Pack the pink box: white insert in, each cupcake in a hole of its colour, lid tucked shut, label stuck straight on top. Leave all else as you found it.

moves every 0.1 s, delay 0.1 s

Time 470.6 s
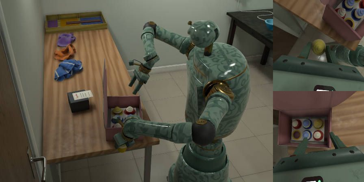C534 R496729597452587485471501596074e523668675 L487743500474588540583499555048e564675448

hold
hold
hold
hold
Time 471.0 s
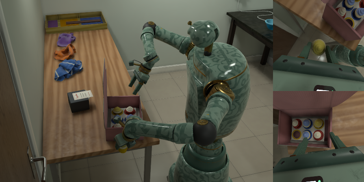C534 R496729596452587485471500596074e523668675 L487743499474588541583499555048e565675448

hold
hold
L502495509500498500500
L504491519500495500500
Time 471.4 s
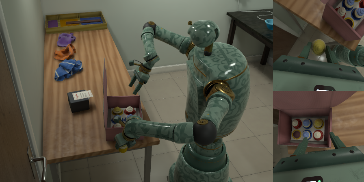C534 R496729597452587485471501596074e523668675 L487743500474588540583499555048e565675448

L506485532500492500500
L508481542500489500500
L509481552500487501500
L510485557500486501500
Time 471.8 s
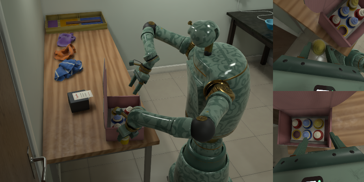C534 R496729597452587485471500596074e523668675 L489738512470588537577499564048e563671450

L511493561500487500500e466478530
L510502562500489499500
L509508558501497499500
L508509551501505499500
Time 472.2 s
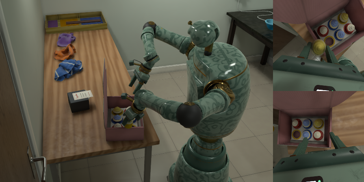C534 R497729597452587485471500596074e523668675 L493734533464588531566500575048e549663461

L506508537501508500500
L504505525501507500500
L502502513
hold
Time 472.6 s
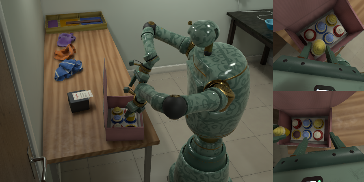C534 R496729597452587485471500596074e523668675 L496738553467588534570499571048e539664471

L501500500
hold
L501501500
L501508500
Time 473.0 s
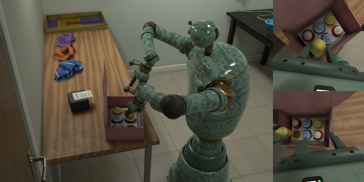C534 R496729597452587485471501596074e523668675 L496739554467588534571499570048e539664472

L501517500
L502527499499501500500e493512505
L502532500e492515505
L502531500e492517506
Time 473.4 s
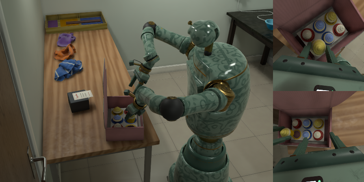C534 R496729597452587485471501596074e523668675 L496745554468588534571499570048e537668473

L502526500
L501522499
L501518500
L501515500
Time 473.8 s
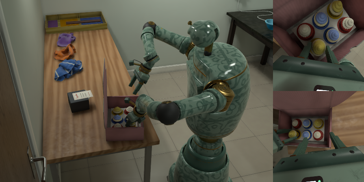C534 R496729597452587485471501596074e523668675 L497757554468588534571499570048e534675474

L501513500
L500508500
L501503500500500500515
hold
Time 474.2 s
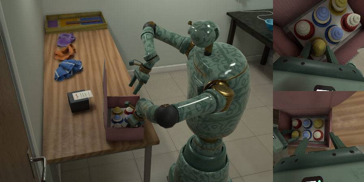C534 R497729597452587485471501596074e523668675 L497762554468588534571499570048e533678475

hold
hold
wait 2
L500491500
L500480500
